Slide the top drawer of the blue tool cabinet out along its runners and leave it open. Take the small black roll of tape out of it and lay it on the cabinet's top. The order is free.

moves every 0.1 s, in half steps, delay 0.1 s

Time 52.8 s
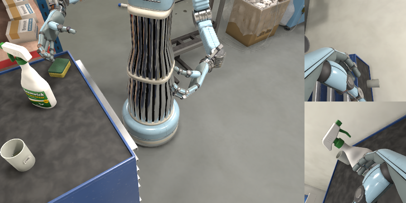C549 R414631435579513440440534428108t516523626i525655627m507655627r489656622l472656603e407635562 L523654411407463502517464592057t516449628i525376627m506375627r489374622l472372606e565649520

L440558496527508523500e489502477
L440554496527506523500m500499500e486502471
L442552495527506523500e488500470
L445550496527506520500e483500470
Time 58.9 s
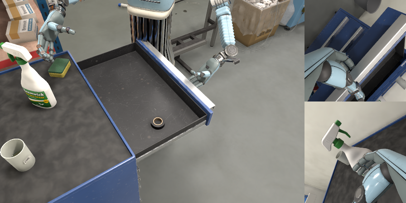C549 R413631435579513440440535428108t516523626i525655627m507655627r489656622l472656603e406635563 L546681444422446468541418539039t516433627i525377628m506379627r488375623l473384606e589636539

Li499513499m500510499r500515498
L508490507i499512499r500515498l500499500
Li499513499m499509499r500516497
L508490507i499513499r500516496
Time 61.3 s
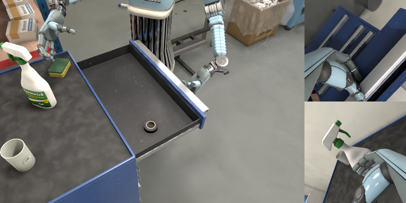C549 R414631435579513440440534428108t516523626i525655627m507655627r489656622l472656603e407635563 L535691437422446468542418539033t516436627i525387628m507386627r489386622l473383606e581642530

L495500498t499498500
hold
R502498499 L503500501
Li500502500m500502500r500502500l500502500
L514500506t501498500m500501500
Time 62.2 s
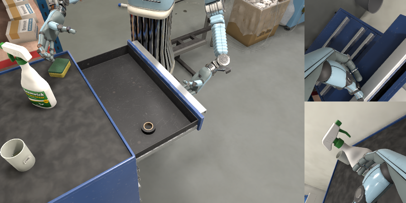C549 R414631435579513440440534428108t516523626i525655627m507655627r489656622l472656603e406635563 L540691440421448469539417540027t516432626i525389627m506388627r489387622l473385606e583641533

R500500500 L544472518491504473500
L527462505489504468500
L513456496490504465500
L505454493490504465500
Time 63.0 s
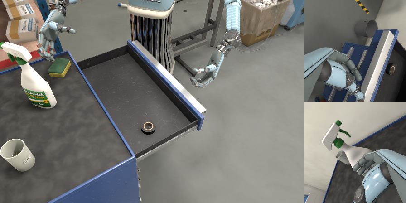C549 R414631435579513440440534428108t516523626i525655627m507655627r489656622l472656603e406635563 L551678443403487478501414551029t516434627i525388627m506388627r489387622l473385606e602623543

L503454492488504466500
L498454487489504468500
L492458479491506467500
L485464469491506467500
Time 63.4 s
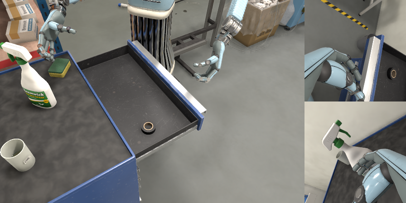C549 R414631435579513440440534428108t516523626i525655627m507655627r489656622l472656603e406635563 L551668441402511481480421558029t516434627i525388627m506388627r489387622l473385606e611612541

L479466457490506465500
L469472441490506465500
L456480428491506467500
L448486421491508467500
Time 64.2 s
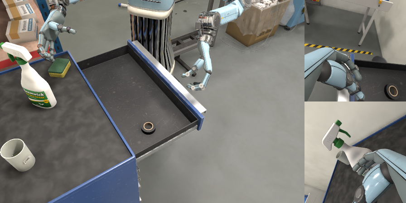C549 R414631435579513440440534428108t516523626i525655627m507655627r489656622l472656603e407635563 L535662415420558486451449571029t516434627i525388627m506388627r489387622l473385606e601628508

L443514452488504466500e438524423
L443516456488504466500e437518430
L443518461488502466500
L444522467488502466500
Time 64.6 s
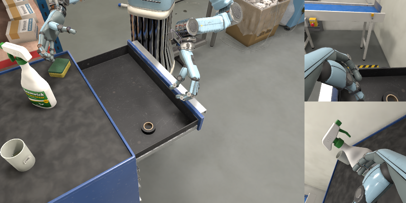C549 R414631435579513440440534428108t516523626i525655627m507655627r489656622l472656603e407635563 L524665404437575481442471576029t516434627i525388627m506388627r489387622l473385606e587633491

L444526472488502466500
L445526473488502466500
L448528474487502469500
L457524481490502474500
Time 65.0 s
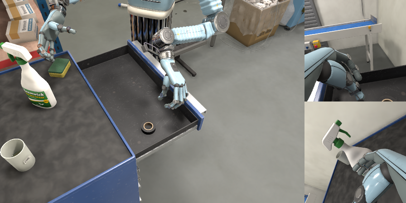C549 R414631435579513440440534428108t516523626i525655627m507655627r489656622l472656603e406635563 L512671397459588475439494579029t516434627i525388627m506388627r489387622l473385606e570637481

L468518489493502481500
L484510494495500489500
L495502498498500496500e495496494
Le504496494
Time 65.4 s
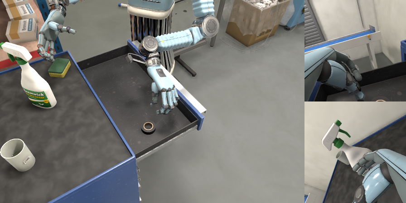C549 R414631435579513440440534428108t516523626i525655627m507655627r489656622l472656603e406635563 L505675393473591469440509579029t516434627i525388627m506388627r489387622l473385606e560638477

hold
hold
L498512492
L493532481
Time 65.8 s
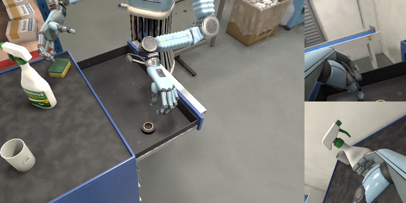C549 R414631435579513440440534428108t516523626i525655627m507655627r489656622l472656603e406635563 L505675393473591469440509579029t516434627i525388627m506388627r489387622l473385606e560637476

L489550468501498502500
L487562460
L486566462
L489562472
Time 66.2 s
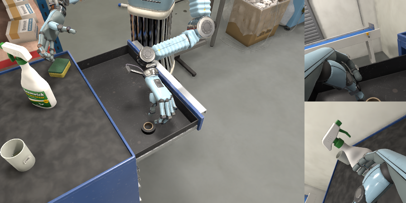C549 R414631435579513440440534428108t516523626i525655627m507655627r489656622l472656603e406635563 L503686386472591470439508579029t516434627i525388627m506388627r489387622l473385606e554638475

L495550485500498500500e469494491
L497538495
L499522498
hold
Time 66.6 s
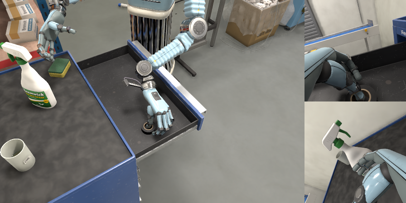C549 R414631435579513440440534428108t516523626i525655627m507655627r489656622l472656603e406635563 L501697382473591469438508578029t516434627i525388627m506388627r489387622l473385606e546637473

L501502502
hold
Lt500498500i500502500m500502500r500502501l500502500
Lt500494501i500505501m500505500r500505500l500505500
Lt500494499m500505500l500505500
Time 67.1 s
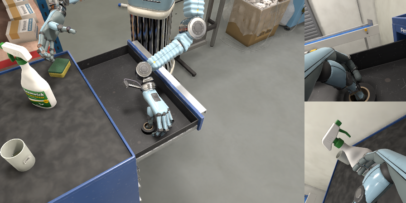C549 R414631435579513440440534428108t516523626i525655627m507655627r489656622l472656603e406635563 L501698382473591469438508578027t516433627i525390627m506390627r489388622l473386606e545637473

Lt500495499i500505500m500505500r500505500l500505500
Li500505500m500505500r500505500l500505500
Li500505500m500505500l500505500
Li500505500m500505500r500505500l500505500
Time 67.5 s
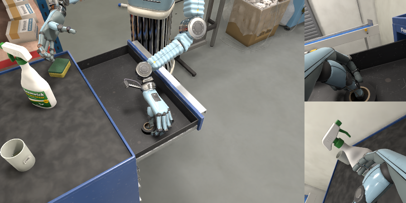C549 R414631435579513440440534428108t516523626i525655627m507655627r489656622l472656603e406635563 L501698382473591469438508578013t517426626i525396627m506396627r489394622l472393606e545637473

Li500504500m500504500r500505501l500504500
Lt500492498i499503499m500501500r500508501l500505500
Lt501483495i499506498m500501499r500506501
Lt502477492i498510497m500504498r500503500
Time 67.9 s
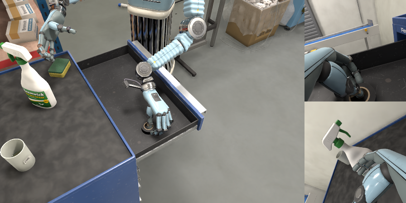C549 R414631435579513440440534428108t516523626i525655627m507655627r489656622l472656603e406635563 L502698382473591469438508578008t516424626i525400627m506399627r489400622l472399606e546637473

L499490503501500502500t502481493
L499470503t502484493i498512496m499508497r500501500
L502442499t502488495i499510497m499507498r500502500
L501424497t502492497i499508498m500506498
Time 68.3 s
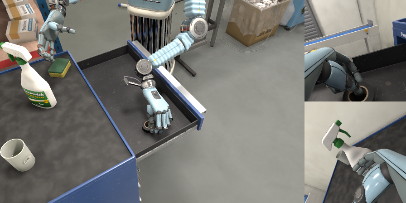C549 R414631435579513440440534428108t516523626i525655627m507655627r489656622l472656603e406635563 L501693383472591470438507578005t516420626i525398628m506397627r489402622l472400606e547637473

L499430498
L502448499t502490496
L500470500t502489496e511492490
hold
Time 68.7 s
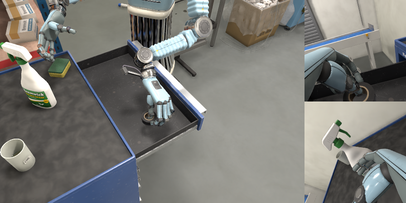C549 R414631435579513440440534428108t516523626i525655627m507655627r489656622l472656603e406635563 L501680382472591470438507578006t516421626i525399628m507398627r489403622l472400606e551636472

Lt502490496
hold
hold
L496482500500504500500
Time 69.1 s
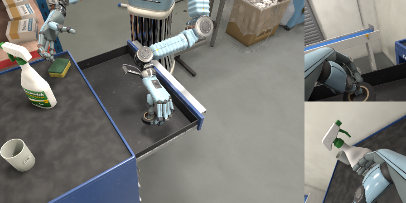C549 R414631435579513440440534428108t516523626i525655627m507655627r489656622l472656603e406635563 L501679382472591470438508578006t516421626i525399628m507398627r489403622l472400606e552635471

L490460498500508500500t502483493i498512496m499507498
L477436493500514500500t502482493i498513496m499508498
L460418491500518500500t502483493
L437422488500522500500t503486495i498511497m500507498e486472467
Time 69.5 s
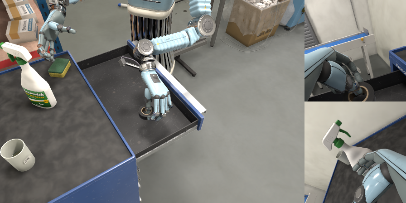C549 R414631435579513440440534428108t516523626i525655627m507655627r489656622l472656603e406635563 L497669382470591472445508583005t516420626i525399627m506398627r489403622l472400606e554633469

L418438486500524500500t503490496i498508497m500506498e469470464
L405460484500522500500t502491497i499508498e451474468
L398482483500520500500t502493497i499507498m500505498
L395494480500520500500t502492497
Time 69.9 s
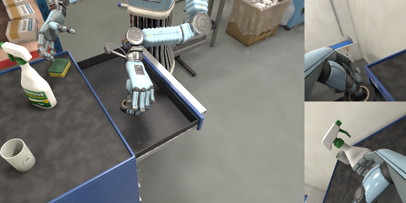C549 R414631435579513440440534428108t516523626i525655627m507655627r489656622l472656603e406635563 L478657378466591477460508591006t516421626i525399627m506398627r489403622l472400606e547627462

L393500481500520500500t502491497
L394502482499518503500t501490497i499508498
L396504483499518503500
L405516484498518501500i499507498
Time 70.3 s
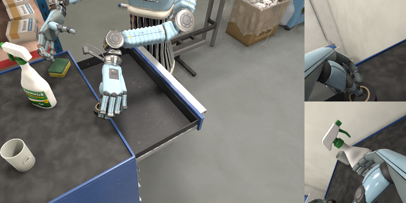C549 R414631435579513440440534428108t516523626i525655627m507655627r489656622l472656603e407635563 L455657374463591483473507596006t516421627i525399627m507398627r489403622l472400606e530622458

L418530486498514501500t502491497i499506498
L443544492498510501500t502493497i499505498m500504499
L470552497
L490548498501502502500
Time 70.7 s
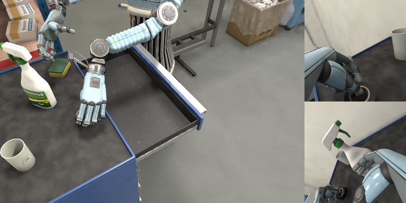C549 R413631435579513440440535428108t516523626i525655627m507655627r489656622l472656603e407635563 L439665372462591486483508598007t517421626i525398627m507398627r489403622l472400606e513615459

L500534500t501492497i499507498
L503520501t501487495i498509497m499505498
Lt502484494i498511497m499506498
Lt502485494
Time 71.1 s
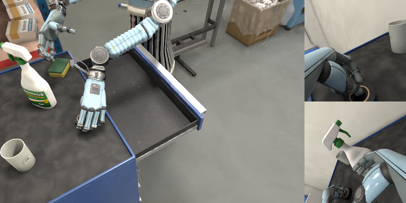C549 R414631435579513440440534428108t516523626i525655627m507655627r489656622l472656603e406635563 L438671372461591487484508598006t517421626i525398627m506398627r489404622l472400606e508614461

Lt502484494i499513497m500507498
Lt502486494i499511497
L503502501t501493498i499505499m500503499
Lt500501500i499499500m499500500
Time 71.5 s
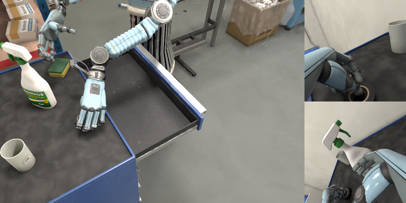C549 R414631435579513440440534428108t516523626i525655627m507655627r489656622l472656603e406635563 L438671372461591487484508598006t517420626i525399627m506398627r489404622l472400606e508614461

L503500501t500502500i499497500m500497500r500497500l500497500
L502498499t500504500i500496500m500495500r500495500l500495500
L502484499t500506502i500490500m500489500r500485500l500487501
L500464500t500511500i500492500m500493500r500486500l500487500e520498486
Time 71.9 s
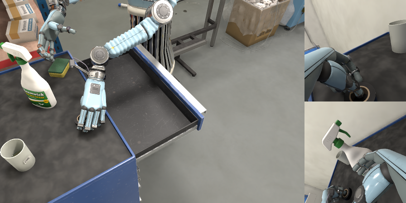C549 R414631435579513440440534428108t516523626i525655627m507655627r489656622l472656603e406635563 L438670372461591487483507598014t516424627i525394627m506394627r489399622l472396606e508614461

L505450506t500507499i500496500r500491500
L508440516t500503499l500497499
L518442538500500500500t500504500
L530448566t500500499
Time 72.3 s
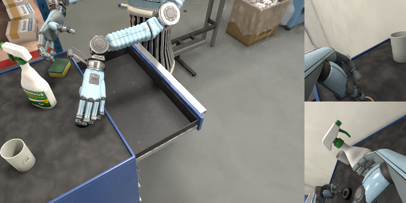C549 R414631435579513440440534428108t516523626i525655627m507655627r489656622l472656603e406635563 L439659374461591486483508598029t516433629i525388627m506388627r489388622l472385606e515615458

L539454581t500500498e570538506
L539456586e562532508
L533466573e543524510
L523478551
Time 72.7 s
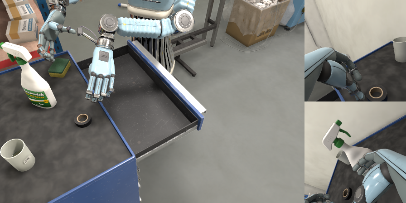C549 R414631435579513441440534428108t516523626i525655627m507655627r489656622l472656603e406635563 L447649392461591486483508598029t516434627i525388627m506388627r489388622l472385606e529623459

L512488530
hold
hold
hold
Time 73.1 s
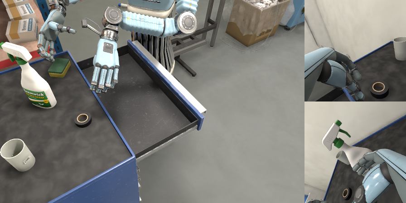C549 R414631435579513440440534428108t516523626i525655627m507655627r489656622l472656603e406635563 L450646397461591486483508598029t516434626i525388627m506388627r489388622l472385606e533626461

hold
hold
hold
hold
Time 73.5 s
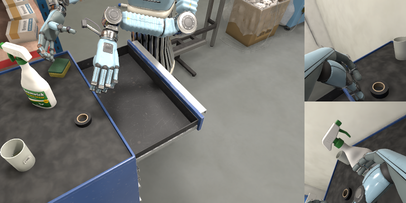C549 R414631435579513440440534428108t516523626i525655627m507655627r489656622l472656603e406635563 L449646397461591486483508598029t516434626i525388627m506388627r489388622l472385606e533626461

hold
hold
hold
hold
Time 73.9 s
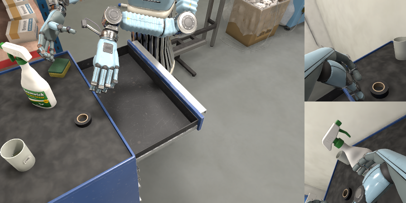C549 R414631435579513440440534428108t516523626i525655627m507655627r489656622l472656603e406635563 L449646397461591486483508598029t516434626i525388627m506388627r489388622l472385606e533626461

done
